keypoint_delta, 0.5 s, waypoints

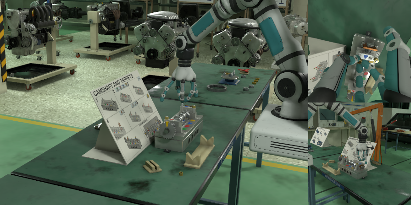R 141 523 1827, 0 100 0, 47 0 -88, 9, tips 0 -12 147, 89 -29 145, 7 10 147, -8 11 147, -89 -29 145. Base. Camera 674, 1 29 96, 100 -3 0

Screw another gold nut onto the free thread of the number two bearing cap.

R500513502505501491496501508t500510494i500500500m495493495r506491495l499500500 B500500500
